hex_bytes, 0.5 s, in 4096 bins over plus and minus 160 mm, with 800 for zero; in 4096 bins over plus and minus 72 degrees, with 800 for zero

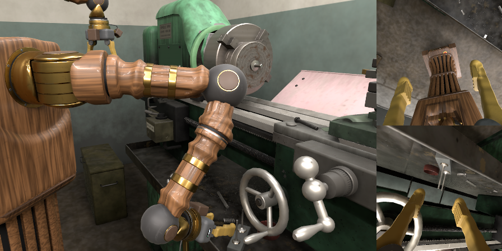R 71 416 591, 61 46 64, -73 1 68, 50. L -298 57 985, 0 100 0, 95 0 -31, 100. Camera 538, 0 27 96, 100 1 0

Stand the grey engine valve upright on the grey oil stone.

done
